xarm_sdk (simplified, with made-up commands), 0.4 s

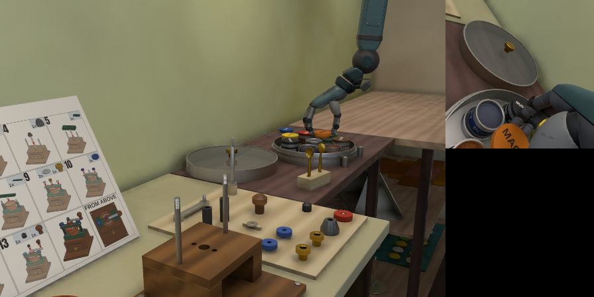R 509 172 949, 0 0 -100, 94 33 0, 46, tips 16 16 125, 24 77 125, 6 76 126. Base. Camera 160 1484 1250, 45 -86 -26, -89 -46 -1
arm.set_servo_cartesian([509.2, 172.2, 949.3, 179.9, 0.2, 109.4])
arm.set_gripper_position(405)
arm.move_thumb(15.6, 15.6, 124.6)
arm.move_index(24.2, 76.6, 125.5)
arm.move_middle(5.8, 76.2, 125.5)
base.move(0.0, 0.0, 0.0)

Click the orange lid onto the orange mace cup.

arm.set_servo_cartesian([472.5, 186.4, 935.9, 180.0, -0.2, 112.3])
arm.set_gripper_position(277)
arm.move_thumb(17.2, 39.9, 119.6)
arm.move_index(22.8, 64.1, 123.5)
arm.move_middle(5.7, 63.8, 122.4)
base.move(-0.1, 0.0, 0.0)
